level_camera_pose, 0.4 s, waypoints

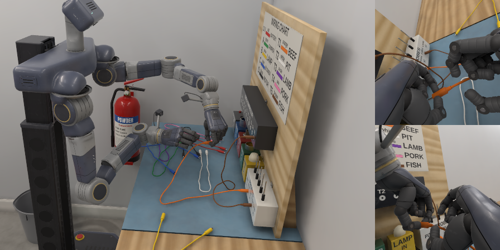R 82 605 1194, 95 32 2, 24 -65 -72, 12, tips 18 28 107, 18 66 108, 6 43 75, -10 40 66, -22 39 60. L 131 625 1203, -1 100 3, -37 -3 93, 0, tips 18 -36 105, 19 -56 107, 7 -45 63, -10 -43 56, -21 -42 51. Base. Camera 786, 3 41 91, 100 -7 0
R521651548595532502524435428012t500500500i500500500m500500500r500500500l500500500 L533656551499600503463497593000t500500500i500500500m500500500r500500500l500500500 B500500500

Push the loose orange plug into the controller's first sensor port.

R527655548595530503522436427011m500500501 Lt502486493i503515490m500500501
